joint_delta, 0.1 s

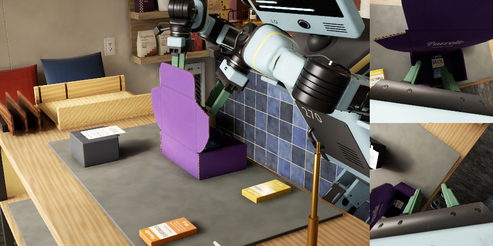R joints 153 61 -92 110 -70 104 -91, 456 -314 212, 9 2 -100, -62 -78 -8, 50. L joints 139 23 -79 116 80 -90 84, 479 14 191, 50 -18 -85, -21 -97 9, 50. Torso joints 325. Base. Camera 1011 1238 580, -33 -89 -31, -93 35 -2

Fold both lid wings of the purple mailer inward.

R494457499431541507640500 L478595586457648520270500 B500500500
